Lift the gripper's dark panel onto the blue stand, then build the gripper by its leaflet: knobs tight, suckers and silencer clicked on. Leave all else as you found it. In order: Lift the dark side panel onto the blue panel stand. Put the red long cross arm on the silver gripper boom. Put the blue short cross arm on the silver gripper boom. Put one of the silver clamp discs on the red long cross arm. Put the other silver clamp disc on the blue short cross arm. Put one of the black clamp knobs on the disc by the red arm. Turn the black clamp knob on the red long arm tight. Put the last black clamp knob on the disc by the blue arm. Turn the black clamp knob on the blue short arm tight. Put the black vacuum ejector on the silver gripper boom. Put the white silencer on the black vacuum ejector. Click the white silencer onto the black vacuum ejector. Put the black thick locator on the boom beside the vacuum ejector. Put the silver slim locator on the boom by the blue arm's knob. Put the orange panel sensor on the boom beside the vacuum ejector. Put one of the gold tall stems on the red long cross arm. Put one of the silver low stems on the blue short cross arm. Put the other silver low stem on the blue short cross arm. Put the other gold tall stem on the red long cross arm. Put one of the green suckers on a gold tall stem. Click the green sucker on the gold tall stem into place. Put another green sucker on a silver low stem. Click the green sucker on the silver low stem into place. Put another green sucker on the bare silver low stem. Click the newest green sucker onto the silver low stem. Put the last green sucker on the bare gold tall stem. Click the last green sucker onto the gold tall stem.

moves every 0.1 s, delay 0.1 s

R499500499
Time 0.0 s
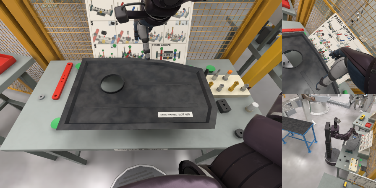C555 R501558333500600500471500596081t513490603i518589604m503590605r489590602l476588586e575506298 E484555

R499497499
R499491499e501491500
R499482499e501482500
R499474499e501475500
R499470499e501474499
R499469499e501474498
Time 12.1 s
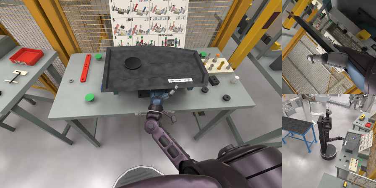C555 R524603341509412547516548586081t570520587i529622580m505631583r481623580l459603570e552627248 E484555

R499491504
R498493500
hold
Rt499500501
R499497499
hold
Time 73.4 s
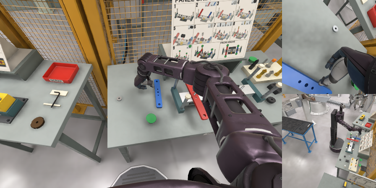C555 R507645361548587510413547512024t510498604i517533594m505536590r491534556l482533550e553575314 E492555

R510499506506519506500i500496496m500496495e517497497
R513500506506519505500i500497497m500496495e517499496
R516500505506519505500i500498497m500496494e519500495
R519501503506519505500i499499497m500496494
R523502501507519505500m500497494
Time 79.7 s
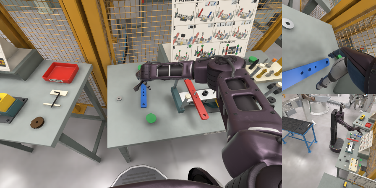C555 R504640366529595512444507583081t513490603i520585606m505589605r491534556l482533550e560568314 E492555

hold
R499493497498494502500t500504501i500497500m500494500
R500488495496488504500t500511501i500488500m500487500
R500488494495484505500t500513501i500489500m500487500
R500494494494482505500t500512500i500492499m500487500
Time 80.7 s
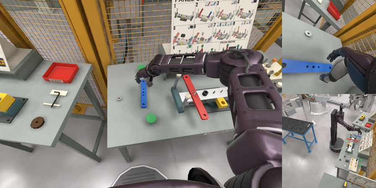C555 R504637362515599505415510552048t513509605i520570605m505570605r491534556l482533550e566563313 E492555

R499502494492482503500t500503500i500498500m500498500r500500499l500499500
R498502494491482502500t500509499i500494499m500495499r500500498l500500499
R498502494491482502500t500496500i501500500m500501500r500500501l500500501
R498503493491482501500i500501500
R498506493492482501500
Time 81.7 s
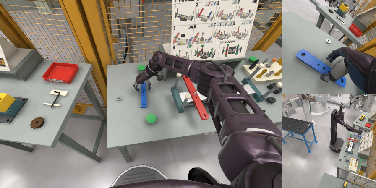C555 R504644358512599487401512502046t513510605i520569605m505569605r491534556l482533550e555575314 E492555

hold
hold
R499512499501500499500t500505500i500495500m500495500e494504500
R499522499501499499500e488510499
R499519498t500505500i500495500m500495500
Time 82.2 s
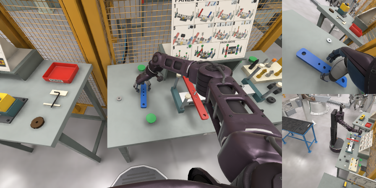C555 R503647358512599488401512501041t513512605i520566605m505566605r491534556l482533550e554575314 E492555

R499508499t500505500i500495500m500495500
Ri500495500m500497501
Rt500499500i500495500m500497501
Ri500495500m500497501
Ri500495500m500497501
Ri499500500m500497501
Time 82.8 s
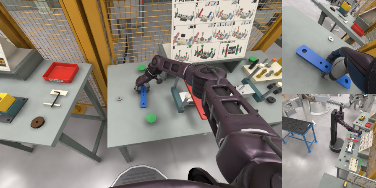C555 R503650358511599489401512500031t513515605i520559605m506559604r491534556l482533550e552577314 E492555

Ri500501500m500497501
Rt500505499i500497499m500501500
Rt501512498i500494499m500498500r500500498l500500499
Rt501518496i499491498m499495499l501500498
Rt501519496i499490498m499493499r500500497
Ri498489497m499492498l501500498
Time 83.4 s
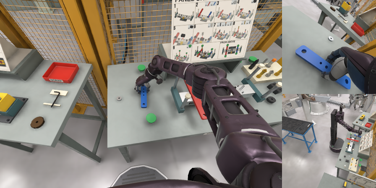C555 R503650358512599489401512500028t513516604i520556605m505557604r491534554l482533549e551577314 E492555

Rr500500498l501500498
Rr500500498l500500498
Rt502519496m500493498r500500498l500500498
hold
Rr500500498l500500498
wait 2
R501479499r500501498l500501499
R502456499500501499500
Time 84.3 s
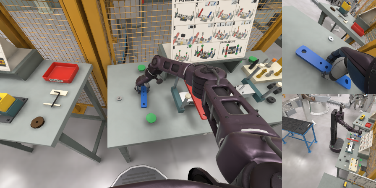C555 R503650358512599489401512500027t512516604i520556605m505556604r492533549l482533544e552578314 E492555

R502438501500502499500
R504436500500503500500e523462503
R505436501500505500500e521461501
R509439502500507500500e520464500
R514442504499510500500e520467496
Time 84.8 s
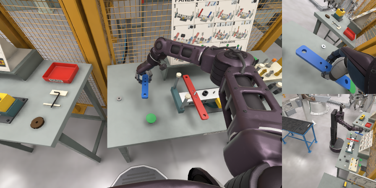C555 R505625358512599488401512504027t512517605i519556605m505557604r492534548l482534544e563562315 E492555

R519443505499513500500
R524449507500517500500
R528459507500519499500
R531468507500521500500
R531478507500521500500
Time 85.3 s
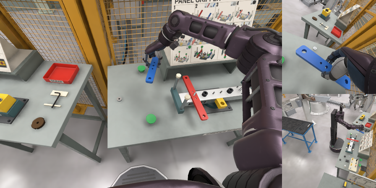C555 R515601361509599486405513528027t512517605i519556605m505557604r492534548l482534544e574549311 E492555

R531488506500521500500
R530494505500521499500e519492487
R530498504500521499500e520492484
R531501504500521500500
R531502503501520500500
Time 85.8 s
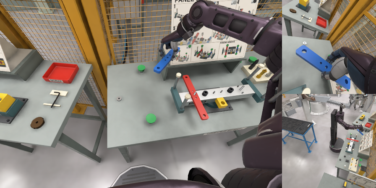C555 R529594364504598483419513557027t512517605i519556605m505557604r492534548l482534544e584544304 E492555

R532503503501521500500
R531502502500521499500
R531503501500521499500
R531503500500521499500
R531503500501521500500
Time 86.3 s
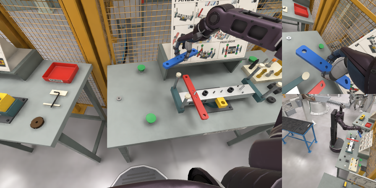C555 R546595367498599483447513584027t512517605i519556605m505557604r492534548l482534544e593543297 E492555

R530503500500521500500
R530503499500521500500e511497487
R531502498500521499500
R531502498501521499500
R531503497500521500500
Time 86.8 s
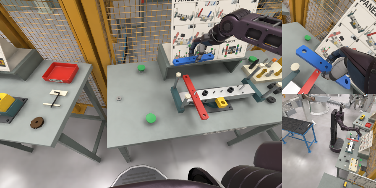C555 R561597367492599485480513597027t512517605i519556605m505557604r492534548l482534544e599543291 E492555

R530503497500521500500
R530503496500521500500
R530503495501521499500
R531503494501521499500
R530502494500521499500t501518496i499490497m500492497r500501499l500501499
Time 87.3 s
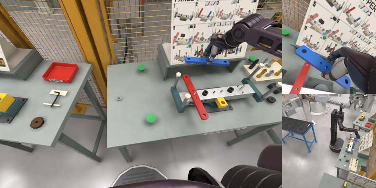C555 R575599366488599489512513598027t512517605i519556605m505557604r492534548l482534544e603544285 E492555

R531503494500522500500
R529503493500521500500
R530503492500521499500
R530502492500521499500
R530503491500521500500e504500492
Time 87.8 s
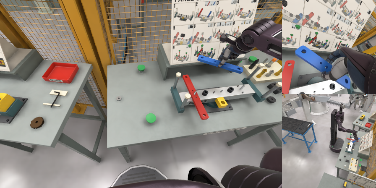C555 R590601364485599494546512588027t512517604i520556605m506557604r492535547l482535543e606546281 E492555

R530503491500521500500e503498494
R529503490500521499500
R530503489500521499500
R529505489500521500500
R529505489501521500500
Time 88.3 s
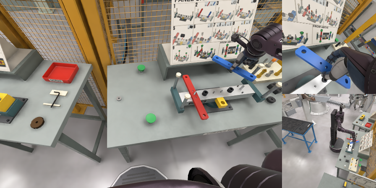C555 R607604360484599501577512563027t512517604i520556605m506557604r492535547l482535543e608546278 E492555

R529507488500521499500
R530508487500521499500
R529513486500521500500
R528518486500520500500
R523527489500516500500
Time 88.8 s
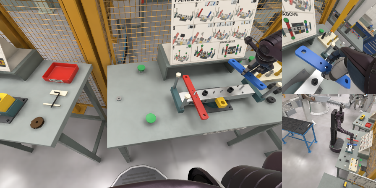C555 R622608354485599506594512532027t512517604i520556605m506557604r492535547l482535543e608548277 E492555

R516533492500512499500
R507525495
hold
R499499499
hold
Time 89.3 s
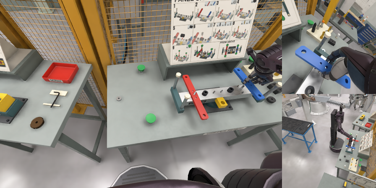C555 R630620351487599509598511515027t512517604i520556605m506557604r492535547l482535543e607551279 E492555

hold
R496502499500501500500t503518496r500501500
R494506498500502500500
R495507498500502500500
R497505498
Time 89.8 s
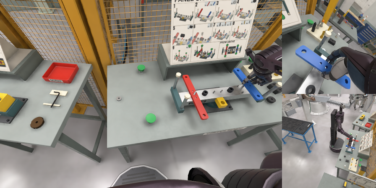C555 R629621351487599509598511514027t513517605i520556605m506557604r492536547l482535543e607552279 E492555

R498503499
hold
hold
R499498499
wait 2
R499499499501499499500
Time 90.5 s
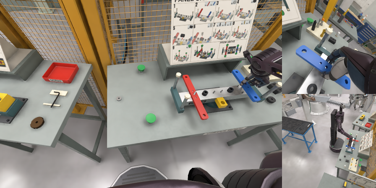C555 R628623351487599509599511513027t513517605i520556605m506557604r492536547l482535543e607552280 E492555

R499500499501497499500
R499502499
R499503499
R499502499
hold
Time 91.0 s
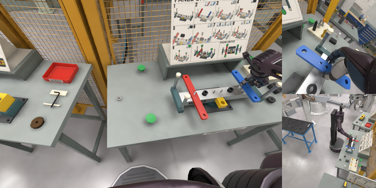C555 R629624351488599509598511516027t513517605i520556605m506557604r492536547l482535543e607553279 E492555

hold
R499504499
R499509499
R499512499e497502506
R499511499e496500508
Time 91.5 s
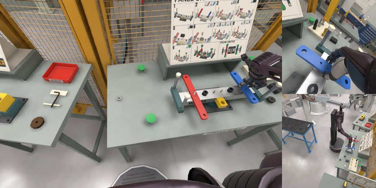C555 R629627351488599509598511516027t513517605i520556605m506556604r492536547l482535543e607553280 E492555

R499511499e496501507
R499510499e497504505
R499506499
R499502499
hold
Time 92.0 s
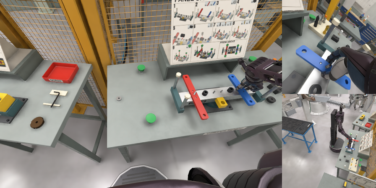C555 R629632351488599510598510516027t513516605i520556605m506556604r492536547l482535543e605554282 E492555

hold
Rt500509499i500495499m499496499
R499499499t499500500i500500501m500499500
Rt500498500i500502500m500502500
Rt500496500i500504500m500504500
Rt500493499i500511499m500510500r500500501l500500501
Rm500511501r500499504l501498502
Rt500499500i500509500m500511501r500499503l501498504
Ri500503500m500509501r500498505l500499503
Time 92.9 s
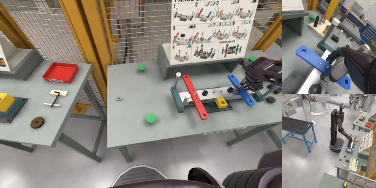C555 R629632351488599510598510516043t513509604i520566605m506564604r492536548l482534544e605554283 E492555

Ri499500500r500500503l500500502
Ri500499500m500506501r499501503l500500503
R499488500t500501500i500499500r500500502
R497466500500499500500r500499502
R492448502500497500500m500499501l500500501
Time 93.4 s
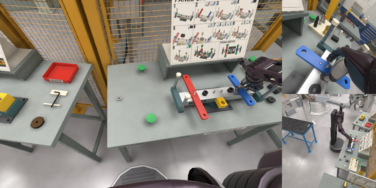C555 R629631351488599509598510515047t513511605i520568605m506572605r492535554l482533548e606554282 E492555

R485442503500494500500m500495500l500500501
R476448506499490499500
R466456509499485499500
R458467511499482499500
R453478512499480499500
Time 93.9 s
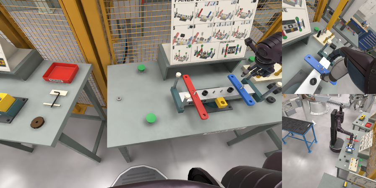C555 R620607353488599507595510528044t513511605i520568605m505568605r492534555l482533550e609548276 E492555

R451488511499479499500e495493509
R451495510499479499500e495492508
R451499509500479499500
R452501508500480499500
R452501507500479499500
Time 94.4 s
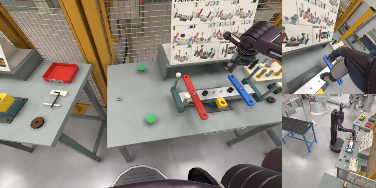C555 R597601358489599502580508559044t513511605i520568605m506568605r492534555l482533550e607545280 E492555

R452501506500479500500
R452501505500479499500
R452502504500480499500
R451501504500479499500e489496515
R451501503500479500500e488494515
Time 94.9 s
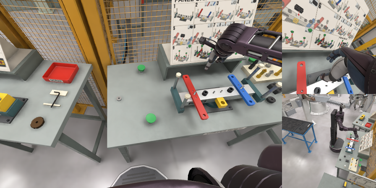C555 R574602361491600498555507583044t513511605i520568605m506568605r492534555l482533550e602544286 E492555

R452501502500479499500e487493515
R452501500501480499500
R452501499501479499500
R452501499501479500500
R452501498500479499500
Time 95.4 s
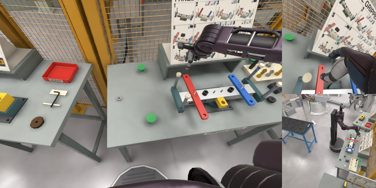C555 R551602362494600496523505597044t513511605i520568605m506568605r492534555l482533550e596541294 E492555

R452501497501480499500
R451501496501480499500e482497516
R452501495501479500500e480496516
R452501495501479500500
R453501494501479500500
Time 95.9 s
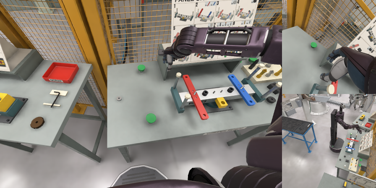C555 R527603361497600495487504599044t513511605i520568605m506568605r492534555l482533550e586541303 E492555

R452501493501480500500
R452501491501479500500
R451502490501479500500e475500514
R452501490502479500500e471497514
R453503489502480500500
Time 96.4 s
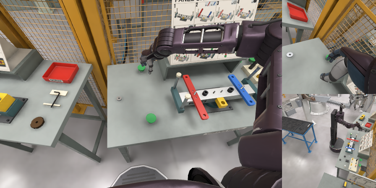C555 R504604357499600496453503588044t513511605i520568605m506568605r492534555l482533550e574541310 E492555

R452507488502480500500
R453515487501480500500
R453524487501480500500
R459534487501482500500
R466544489501485501500e470527508
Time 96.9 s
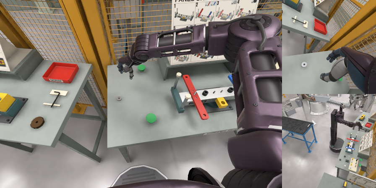C555 R484608353501600498429502570044t513511605i520568605m506568605r492534555l482533550e559544317 E492555

R475551491501489501500
R483555494501493501500
R490555495501496500500
R495555497501498500500
R498542498501499500500
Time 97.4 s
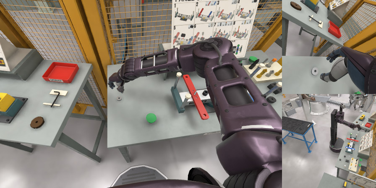C555 R470634348500600499415501553044t513511605i520568605m506568605r492534555l482533550e547560318 E492555

R499523498
hold
hold
hold
R501510498t500505500i500495500m500495500
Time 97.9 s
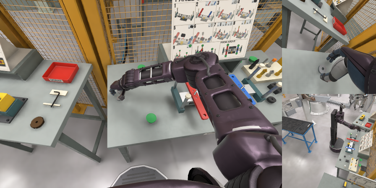C555 R470645348500600500415500552044t513511605i520568605m506568605r492534555l482533550e544568317 E492555

R501519497e496511497
R501517496i500495500m500495500
Rt500504500i500495500m500495500
Rt500504500i500495500m500495500
Rt500504500i500495500m500495500
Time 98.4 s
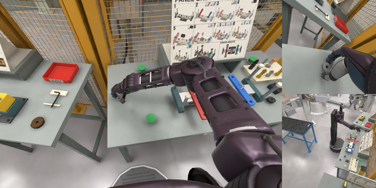C555 R470650347500600500415500552035t512515604i520563605m505563605r492534555l482533550e543571316 E492555

Rt501505500i500495500m500495500
Rt501505500i500495500m500495500
Rt501506500i500495500m500495500
Rt501507500i500495500m500495500
Rt501507500i500495500m500495500
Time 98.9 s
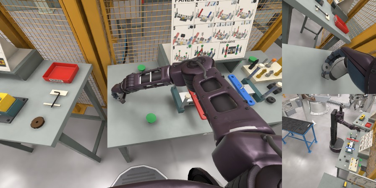C555 R470650347500600500415500552026t512517605i520555605m505555605r492534555l482533550e543571317 E492555

Rt501503500i500494500m500499500
R499503500t501509498i499497499m500497499
Rt501516496i499496498m500495498r500500498l501500498
Rt502521494i499494497m499493497
R505493500t502519495r500500497
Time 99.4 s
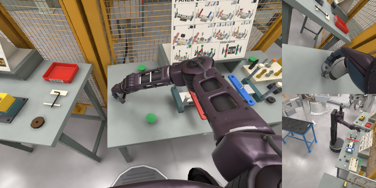C555 R470650347500600500415500552021t512519605i520552605m506552605r492534554l482533549e543571317 E492555

R516477499500498500500t502519495i499491497m499492496l500500498
R528463499500496501500t502515496i498492497m500493497r500500498
R540462497500494500500t502514497i498492498m500494498r500500498l500500498
R547466496500492500500t502515497r500500498l501501498e542460496
R549471495499492500500t501517496i499491497m500493497r500500498e541463492
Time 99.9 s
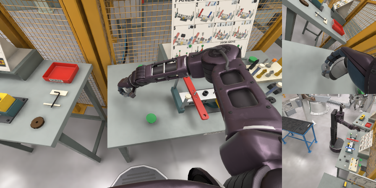C555 R480639347500600500413500549020t512520605i520553605m505552605r492534551l482533546e555562317 E492555

R550472496499492500500i499490497m500492497r500500498l500500498e546473486
R550474495500492500500r500501498l500500498e548485481
R551475495500491500500
R552474495500491500500l500501499
R551474495499491500500
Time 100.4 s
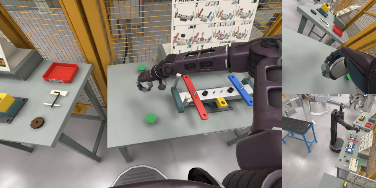C555 R507626346500600500406499535019t512520605i521552606m505552606r492535548l482534543e577551310 E492555

R551474496499492500500r499501499
R551475496499492500500
R552475496500492499500
R551475495500491499500t503518495m500492496r500501499
R552475496500491500500
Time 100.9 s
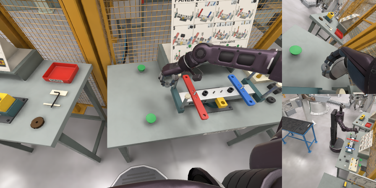C555 R532614344500600500402500522019t512520605i521552606m505552606r491535547l482535543e595551295 E492555

R553479496499491500500
R553485496499491500500
R552497496500491500500
R546514496500492500500e507502490
R534531497500495499500e502505497
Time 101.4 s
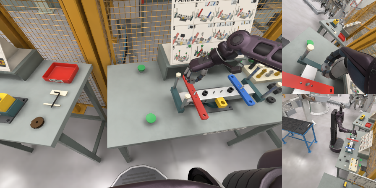C555 R558608343499600500400499507019t512520605i521552606m506552605r492536547l482535543e604551284 E492555

R520541498500497499500t502515496m499494497
R507536499t502514497i498492497m499494498
R501519499
Rt502516496i498491497
Rt501513497i498492498m500495498
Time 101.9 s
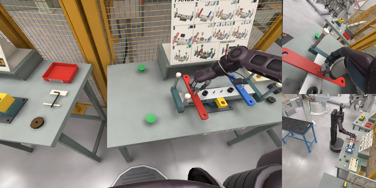C555 R565622342500600500400500503020t513520605i521552605m505551605r492536547l482535543e604555284 E492555

hold
hold
R500503499
R500506499500500499500
R500506499
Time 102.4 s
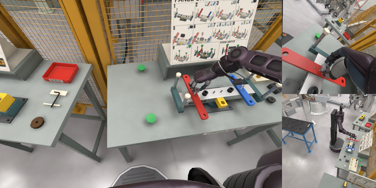C555 R565623342500600500400500503020t512519605i520552606m505552605r492536547l482535543e604555284 E492555

hold
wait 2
R499500499
R499501499
R499503499
R499505499
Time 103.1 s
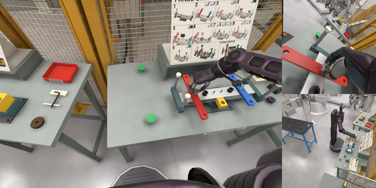C555 R565624342501600500400501503020t512519605i520552606m505552605r492536547l482535543e604556285 E492555

hold
hold
hold
R499504499
R499508499
